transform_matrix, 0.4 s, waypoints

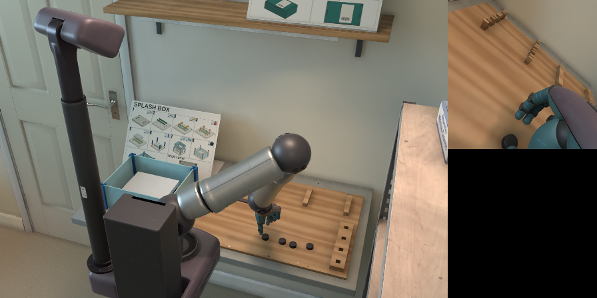R 459 -142 63, 1 0 -100, 100 -1 1, 38, tips 15 20 124, 24 73 126, 7 73 125, -10 40 66, -21 39 59. Base. Camera -816 -474 1202, 80 30 -53, 35 -94 -1
matrix: 0.011 1.000 0.008 0.459 1.000 -0.011 0.001 -0.142 0.002 0.008 -1.000 0.063; gripper: 0.038; thumb: 0.015 0.020 0.124; index: 0.024 0.073 0.126; middle: 0.007 0.073 0.125; ring: -0.010 0.040 0.066; little: -0.021 0.039 0.059
base: 0.000 0.000 0.000

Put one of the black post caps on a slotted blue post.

matrix: 0.012 1.000 0.009 0.455 1.000 -0.012 0.001 -0.155 0.001 0.008 -1.000 0.055
base: 0.000 -0.001 0.000
